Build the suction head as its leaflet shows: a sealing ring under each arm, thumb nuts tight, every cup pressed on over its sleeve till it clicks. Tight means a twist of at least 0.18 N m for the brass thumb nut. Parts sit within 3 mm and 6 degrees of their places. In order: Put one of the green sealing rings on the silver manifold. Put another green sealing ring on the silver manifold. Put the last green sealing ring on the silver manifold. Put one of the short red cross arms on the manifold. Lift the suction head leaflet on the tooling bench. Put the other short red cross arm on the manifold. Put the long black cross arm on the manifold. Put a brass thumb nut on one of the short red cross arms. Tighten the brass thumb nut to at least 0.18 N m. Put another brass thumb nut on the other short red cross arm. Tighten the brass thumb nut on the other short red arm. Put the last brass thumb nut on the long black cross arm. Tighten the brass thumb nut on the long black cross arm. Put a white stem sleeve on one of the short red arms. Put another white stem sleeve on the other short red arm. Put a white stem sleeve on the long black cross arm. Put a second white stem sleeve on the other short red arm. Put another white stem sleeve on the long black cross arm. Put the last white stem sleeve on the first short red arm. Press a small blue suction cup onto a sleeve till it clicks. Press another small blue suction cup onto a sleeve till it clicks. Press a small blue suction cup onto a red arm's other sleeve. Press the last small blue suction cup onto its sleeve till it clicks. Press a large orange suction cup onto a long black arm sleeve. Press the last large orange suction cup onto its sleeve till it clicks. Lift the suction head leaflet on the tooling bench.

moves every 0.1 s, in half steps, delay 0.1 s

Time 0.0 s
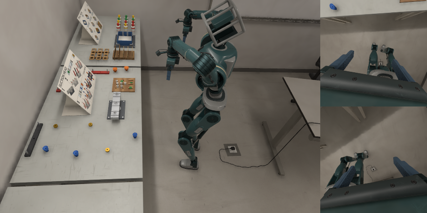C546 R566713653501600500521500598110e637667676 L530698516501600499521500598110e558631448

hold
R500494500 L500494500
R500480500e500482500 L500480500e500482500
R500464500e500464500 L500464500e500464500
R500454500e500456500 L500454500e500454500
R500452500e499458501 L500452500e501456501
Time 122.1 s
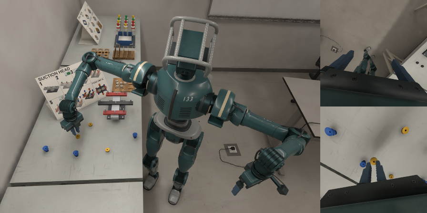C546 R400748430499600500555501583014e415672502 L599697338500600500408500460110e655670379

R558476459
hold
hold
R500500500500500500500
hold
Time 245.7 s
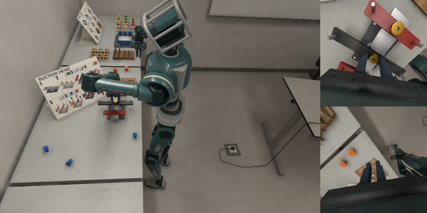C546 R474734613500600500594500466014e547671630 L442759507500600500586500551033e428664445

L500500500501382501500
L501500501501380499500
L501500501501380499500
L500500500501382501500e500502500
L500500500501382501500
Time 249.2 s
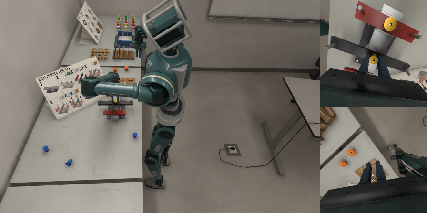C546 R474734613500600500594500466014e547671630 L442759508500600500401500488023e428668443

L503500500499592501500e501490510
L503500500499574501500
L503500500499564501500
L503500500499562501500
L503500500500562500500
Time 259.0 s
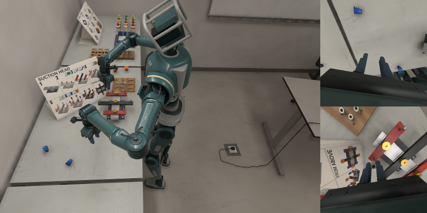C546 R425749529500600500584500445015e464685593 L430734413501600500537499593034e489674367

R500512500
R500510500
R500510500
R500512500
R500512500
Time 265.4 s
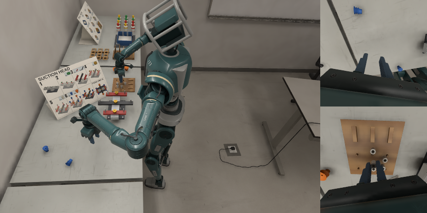C546 R442767575499600500533500406015e496689622 L430734413501600500537499593034e489674367

R486434412
R483450395
R483464387e418494440
R483474384
R482482380
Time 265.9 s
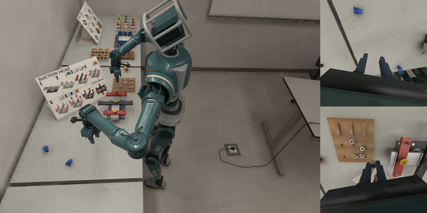C546 R438751551499600500533500406015e481686613 L430734413501600500537499593034e489674367

R482486380
R482490380
R482492380
R482492380499500499500
R482492383
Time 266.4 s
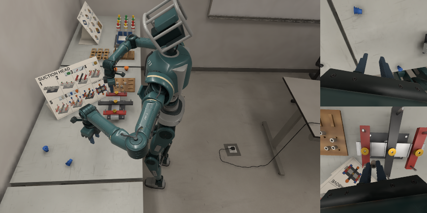C546 R433748519500600500533500406015e462688588 L430734413501600500537499593034e489674367

R482492388
R485494397
R487498417
R490502436
R493506459
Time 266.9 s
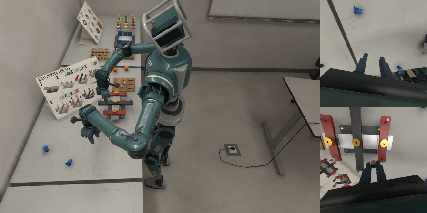C546 R429746491500600500533500405015e455688562 L430734412501600500537499593034e489674367

R496508476
R497506489
hold
hold
hold
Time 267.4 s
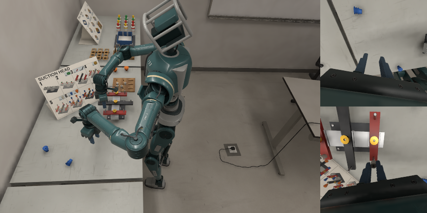C546 R428747484500600500533500406015e454688555 L430734413501600500537499593034e489674367

hold
R500504500
R500508500
R500510500
R500510500
R500510500
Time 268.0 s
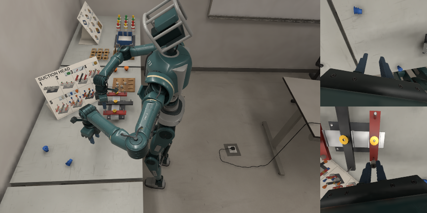C546 R428749484500600500533500406015e454689555 L430734413501600500537499593034e489674367

R500510500
R500512500
R500512500
R500512500
R500512500
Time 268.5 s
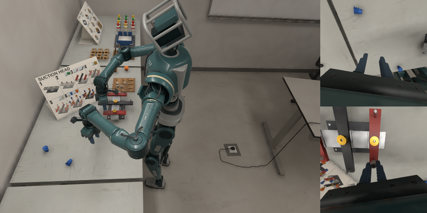C546 R428752484500600500533500406015e455690555 L430734413501600500537499593034e489674367

R500512500
R500510500
R500510500
R499512501
R499512501
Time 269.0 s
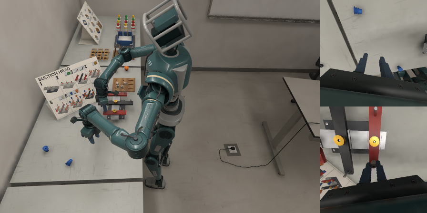C546 R428755484500600500533500406015e455692554 L430734413501600500537499593034e489674367

R500512500
R500512500
R500512500
R500510500
R500506500
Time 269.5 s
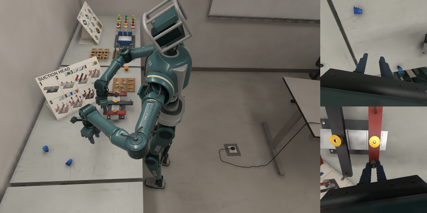C546 R428758484500600500533500406015e456693554 L430734413501600500537499593034e489674367

hold
hold
R500502500500500500510
hold
hold
hold
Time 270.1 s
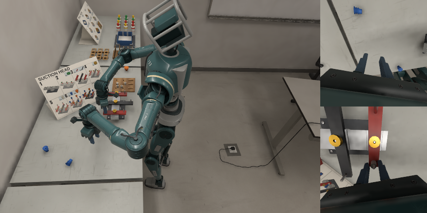C546 R428759484500600500533500406025e456694554 L430734413501600500537499593034e489674367

R500494500
R500484500
R500468503
R501452510
R506452531500504500500
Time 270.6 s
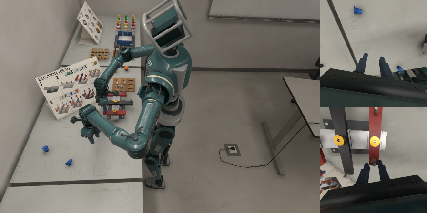C546 R428754485500600500533500406025e455692555 L430734413501600500537499593034e489674367

R513466561501510499500
R517484593500520500500
R521500615500530500500
R524508626501536499500
R524512629501540499500
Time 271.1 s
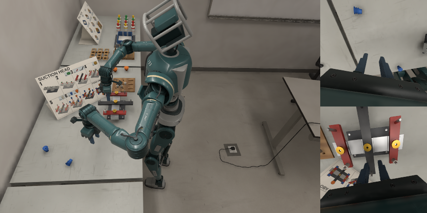C546 R432748507500600500516500401025e457689574 L430734413501600501537499593034e489674367

R524514629500540500500
R525514627500540500500
R527514629501540499500
R524518629501540499500
R522526622500538497500
